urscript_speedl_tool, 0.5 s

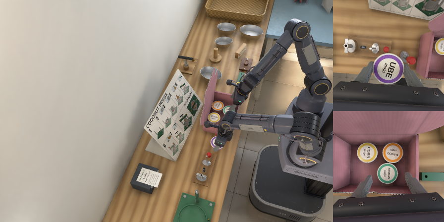R 235 1358 995, -35 93 10, 25 -1 97, 80. L 125 1307 715, -19 98 7, 34 0 94, 70. Base. Camera 1464, -8 81 58, 99 10 0

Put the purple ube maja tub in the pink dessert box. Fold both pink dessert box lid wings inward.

speedl(in_tool([0.019, 0.054, -0.068, 0.17, -0.09, -0.69]), a=5) # right
rq_move(70) # right
speedl(in_tool([-0.022, 0.200, -0.024, 0.00, 0.00, 0.00]), a=5) # left
rq_move(115) # left
set_base([0.000, 0.000, 0.000])
